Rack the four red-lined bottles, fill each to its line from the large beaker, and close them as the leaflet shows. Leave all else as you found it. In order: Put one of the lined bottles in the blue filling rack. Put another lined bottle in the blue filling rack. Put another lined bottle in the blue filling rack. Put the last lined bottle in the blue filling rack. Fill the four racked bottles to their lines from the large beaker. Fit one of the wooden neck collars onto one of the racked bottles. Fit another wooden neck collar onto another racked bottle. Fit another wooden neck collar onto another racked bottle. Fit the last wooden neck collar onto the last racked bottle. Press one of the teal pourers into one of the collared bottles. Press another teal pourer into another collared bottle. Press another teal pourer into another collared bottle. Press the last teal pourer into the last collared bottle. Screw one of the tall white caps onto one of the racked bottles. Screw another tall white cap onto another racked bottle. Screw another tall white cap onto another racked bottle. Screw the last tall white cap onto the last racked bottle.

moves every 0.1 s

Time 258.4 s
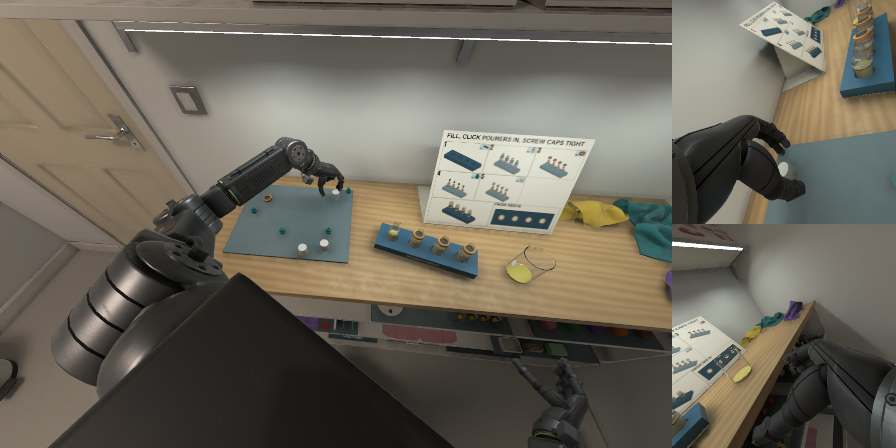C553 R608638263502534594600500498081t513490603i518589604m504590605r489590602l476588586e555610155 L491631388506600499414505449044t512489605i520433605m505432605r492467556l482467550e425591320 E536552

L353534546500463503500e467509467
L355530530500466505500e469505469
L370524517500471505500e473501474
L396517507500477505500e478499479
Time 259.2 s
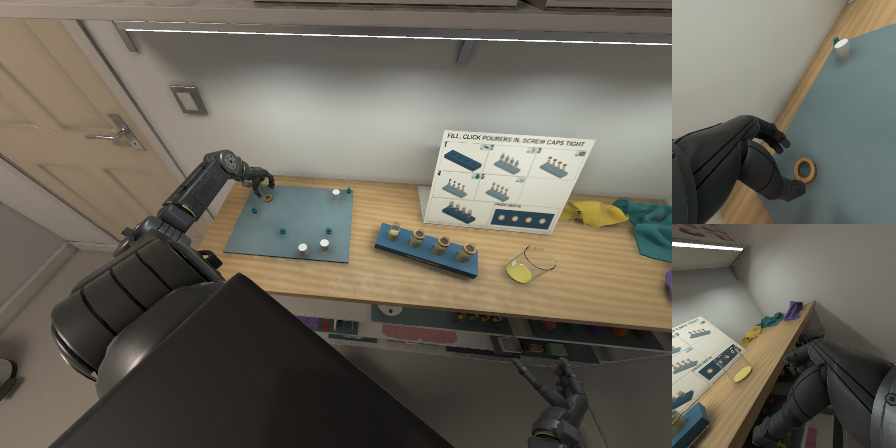C553 R608638263502534594600500498081t513490603i518589604m504590605r489590602l476588586e556610155 L436643399501600500445501416044t512489605i520433605m505432605r492467556l482467550e412593308 E536552

hold
hold
hold
hold
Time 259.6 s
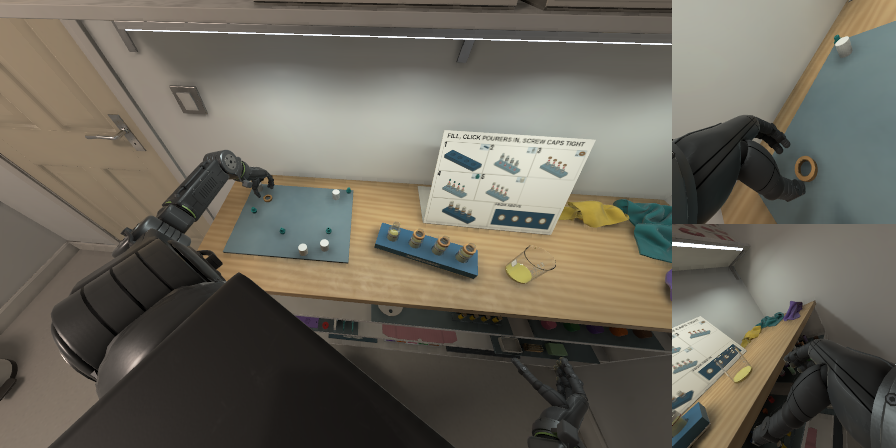C553 R608638263502534594600500498081t513490603i518589604m504590605r489590602l476588586e556610155 L435643399500600500445500416044t512489605i520433605m505432605r492467556l482467550e412593308 E536552

hold
L501499498
L502498498
hold
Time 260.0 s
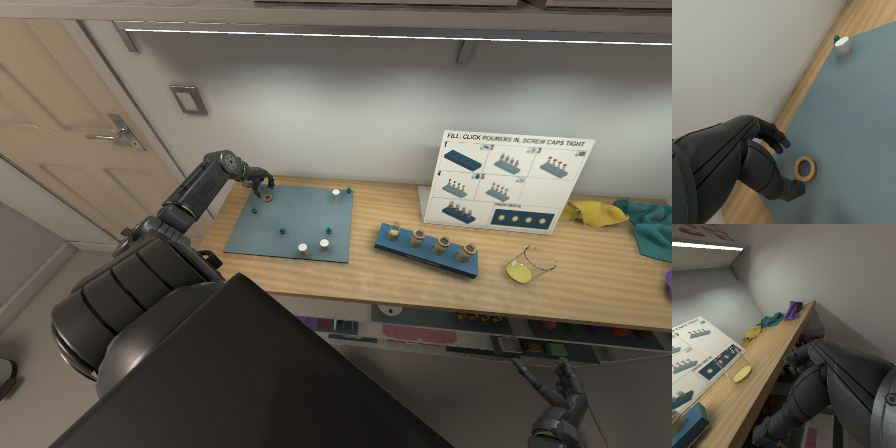C553 R608638263502534594600500498081t513490603i518589604m504590605r489590602l476588586e556610155 L436643399500600500445500416044t512489605i520433605m505432605r492467556l482467550e412593307 E536552

hold
L500499499
hold
hold
